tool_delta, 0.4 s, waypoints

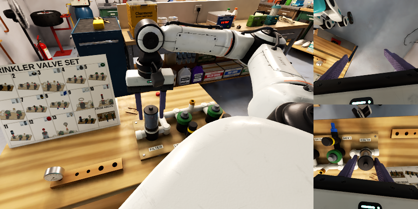R -20 358 345, 0 100 0, -99 0 -10, 60. L -494 152 -244, 0 100 0, -64 0 -77, 128. Base. Head -50 42. Camera 491, 0 67 74, 100 0 0

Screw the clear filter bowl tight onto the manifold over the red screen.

R500500500501500392500 L500500500 B500500500 E501500
